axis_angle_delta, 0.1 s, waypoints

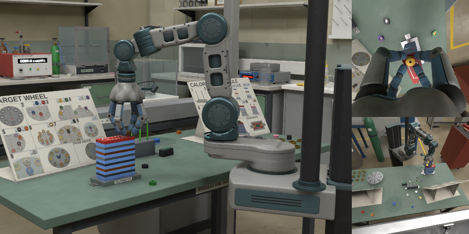R 535 27 1025, 0 0 -100, 8 100 0, 33, tips 0 -26 156, 26 0 157, 0 26 156, -26 0 157. Base. Camera -112 1550 1342, 30 -94 -16, -95 -30 1

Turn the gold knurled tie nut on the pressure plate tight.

position: 0.0 0.0 0.0; rotation: 0.00 0.00 1.00 37.2; gripper: 3.7; thumb: 0.0 -0.1 0.0; index: 0.1 0.0 0.0; middle: 0.0 0.2 0.1; ring: -0.1 0.0 0.0
base: 0.0 0.0 0.0
